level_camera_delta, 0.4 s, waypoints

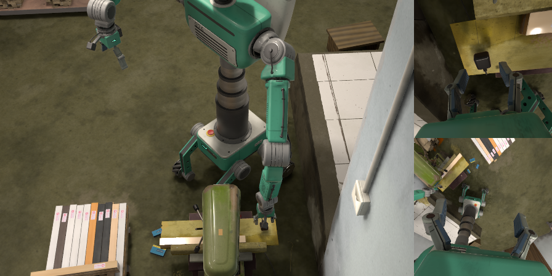R -400 1193 1358, 0 100 0, -63 0 77, 116. L 163 2005 1128, 0 100 5, -99 0 -11, 62. Base. Camera 2330, -4 77 63, 100 5 0

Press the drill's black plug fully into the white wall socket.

R500500500500500500500 L500523497501500502500 B500500500
